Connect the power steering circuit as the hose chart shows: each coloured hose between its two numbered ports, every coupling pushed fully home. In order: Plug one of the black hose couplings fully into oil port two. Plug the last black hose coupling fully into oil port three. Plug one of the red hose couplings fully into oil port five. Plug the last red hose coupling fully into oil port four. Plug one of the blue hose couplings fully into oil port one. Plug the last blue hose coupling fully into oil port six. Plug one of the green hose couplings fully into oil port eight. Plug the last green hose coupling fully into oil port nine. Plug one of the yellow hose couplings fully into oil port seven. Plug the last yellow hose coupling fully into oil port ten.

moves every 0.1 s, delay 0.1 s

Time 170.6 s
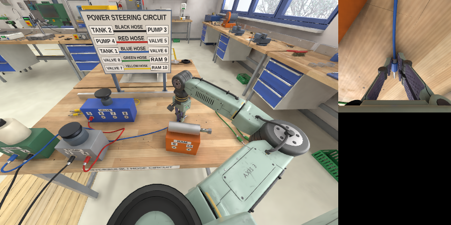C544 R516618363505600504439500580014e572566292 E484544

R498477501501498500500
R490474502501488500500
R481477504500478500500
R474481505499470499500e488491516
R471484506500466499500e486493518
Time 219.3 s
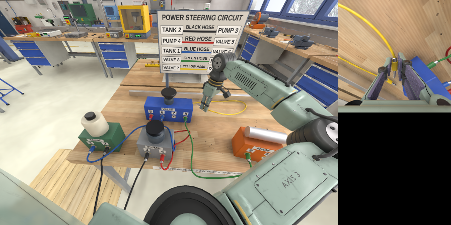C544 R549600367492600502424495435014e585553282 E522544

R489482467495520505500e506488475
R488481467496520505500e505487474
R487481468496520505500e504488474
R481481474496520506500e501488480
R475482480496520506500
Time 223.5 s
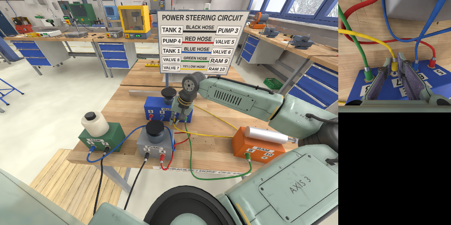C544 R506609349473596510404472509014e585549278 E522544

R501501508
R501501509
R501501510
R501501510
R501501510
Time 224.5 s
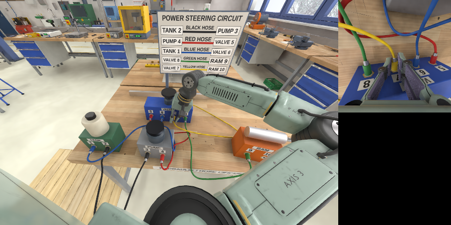C544 R506609353473596508404472509014e584549282 E522544

R501501504
R500501502502501500518
R500501501
R500501501501501500500
hold
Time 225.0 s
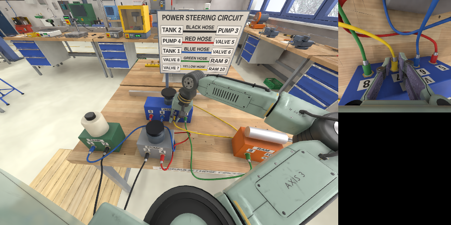C544 R506609353473596509404472509023e584549281 E522544

hold
hold
R501498499
R503488496
R506476494
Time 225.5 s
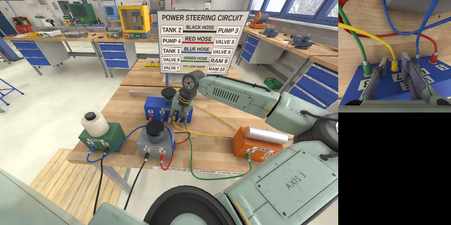C544 R506608353473596510404472509033e584549280 E522544

R508466492500500498500e502496492
R509462492499499496500e499496498
R509459494497499490500e492493511
R506458497496499485495e484490525
R500455502495498483500e475478530
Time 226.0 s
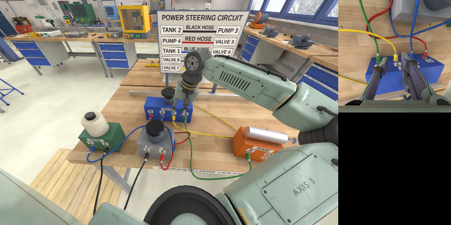C544 R511589349483598508402482509033e584545279 E522544

R494455507494498486484e468467528
R484458514494499491500
R476465520494500496488
R469474528494500499500
R466484534494500500494
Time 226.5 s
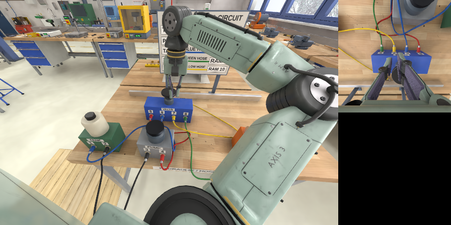C544 R503567356499600497400500508010e567533295 E522544

R464494539494500500500e451498541
R464502540494500500494e449503539
R465507541494500501500e447509538
R469513540494500501500e448514534
R475523539495501500500
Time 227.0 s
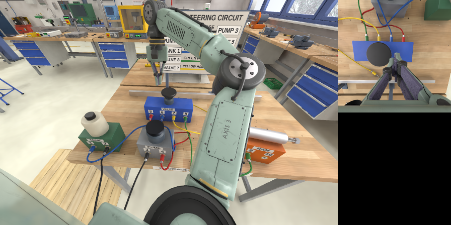C544 R485565376498599484400499507000e541533316 E522544

R481531537497501500500
R486536534497501500500
R489538531497501500500
R491540526498501500500
R493540520499501500500
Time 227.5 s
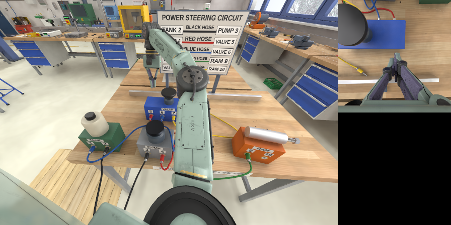C544 R476583394497597475400499509000e517546329 E522544

R495536509
R497534500500500499500e511512502
R499531494e520509501
R499528492e522509500
R499526491e522509499
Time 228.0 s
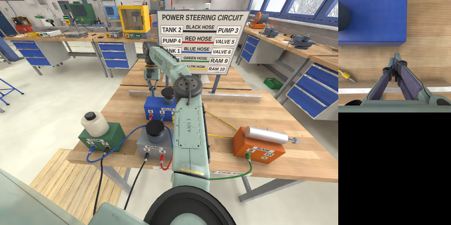C544 R474601396498597474400500510000e515555333 E522544

R499523492e516507499
R499513495e509505499
R500504499
hold
R500500500
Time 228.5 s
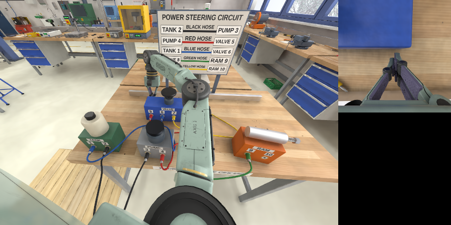C544 R474608393498597474401500510000e522558332 E522544

hold
R499500497
R499500495
R500500495
R500499495
R499498496
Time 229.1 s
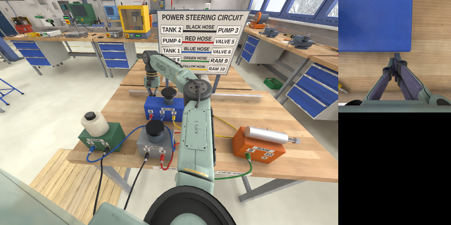C544 R474608392497597474401500510000e524558332 E522544

R499498496
R499497495499500501500
R499497494
R498496492
R497496490499498500500
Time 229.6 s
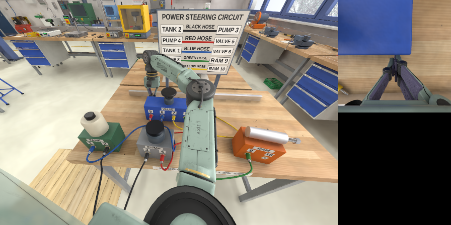C544 R474608390497597475401499511000e526557331 E522544

R496496488498496500500
R496496487497495500500
R495497486497496500500
R495497485497496500500
R500498499500500500500
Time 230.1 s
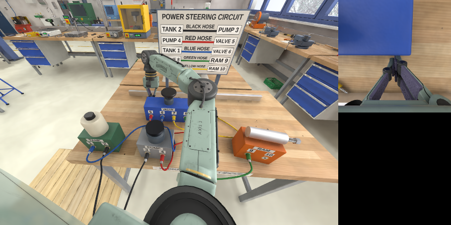C544 R473607389498597477400500507000e528556330 E522544

hold
hold
hold
hold
hold
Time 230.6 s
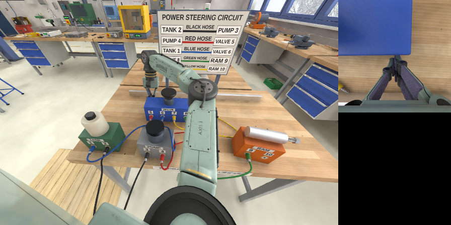C544 R473607389498597477400500507000e528557331 E522544

R500500499
R500498497498500500500
R500495495497500500500
R499493494
R499492493
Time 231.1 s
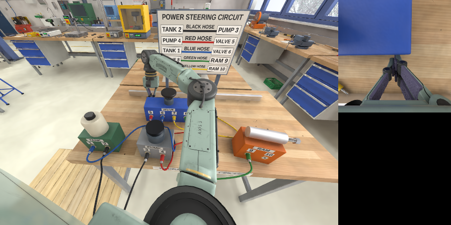C544 R473607389498597475400500508000e527557330 E522544

R499492492
R499493491498498500500
R498493489
R497493488497497500500
R496494488497496500500
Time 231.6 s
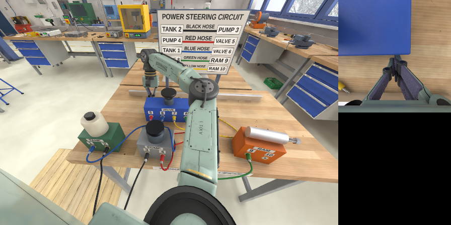C544 R473606388499597477400500507000e528556330 E522544

R496495487497496500500
R496495486497496500500
R496496486497496500500
R496496486497496500500
R496497486497496500500
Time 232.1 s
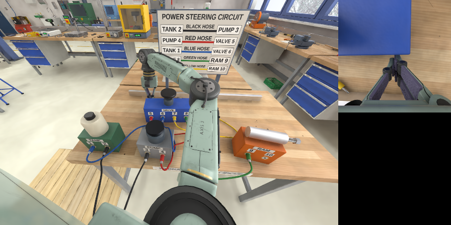C544 R472605386500597477400500502000e529555330 E522544

R496497486497496500500
R496498485496496500500
R497498485497496500500
R497498486497496500500e501497499
R497499485497496501500
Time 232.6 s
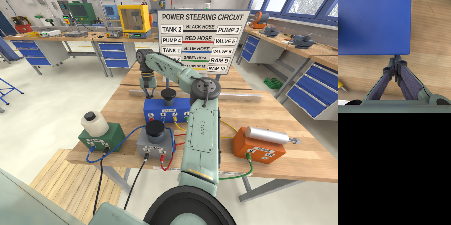C544 R471605383502597477400501496000e529555329 E522544

R497499485496496500500
R497499485496496500500
R497499484496496500500
R497499484497496500500
R497499484
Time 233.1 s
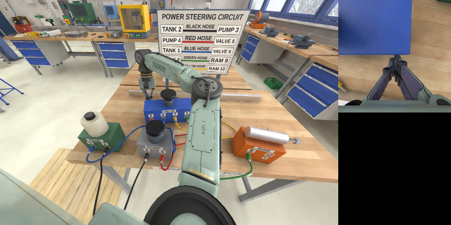C544 R470604381502597477400500490000e530554329 E522544

R497500484496497500500
R497500484496496500500
R497500484496495499500
R498500484
R498500485496497500500
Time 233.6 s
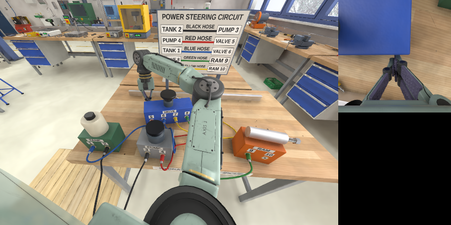C544 R469604379504597478401501486000e531554329 E522544

hold
R499500489
hold
R499500492
R499499500498500500500
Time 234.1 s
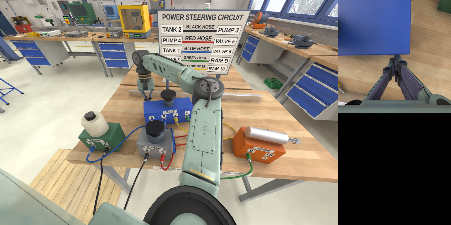C544 R469604378504597477401500484000e531554329 E522544

R500498510499500500500
R507496522500500500500
R517497528e487498503
R526497526
R533496524499500500500
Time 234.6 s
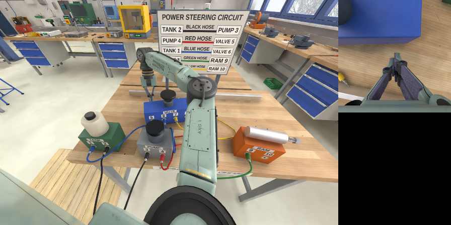C544 R474603387504597476401500484000e526555330 E522544

R538498520
R540500517
R544501513500500499500
R545503509e515500496
R543505505e519499494
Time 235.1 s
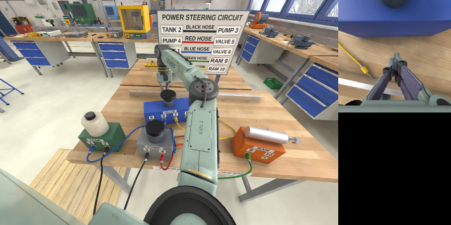C544 R495603396504597474401500484000e528556331 E522544

R543505502e522500493
R540506498e525501491
R537507494e526500491
R534507492
R532507490
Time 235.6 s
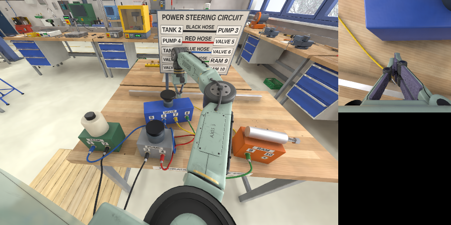C544 R517606396504597474401500484000e540556326 E522544

R522505487
R511502486
R504500491
R501499497
hold
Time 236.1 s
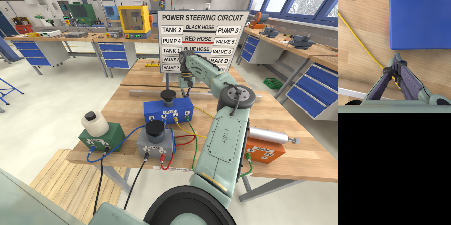C544 R525608390504597475401500484000e552557321 E522544

hold
R500500497
R500500494500499500500
R501499494
R501498496
R501497496
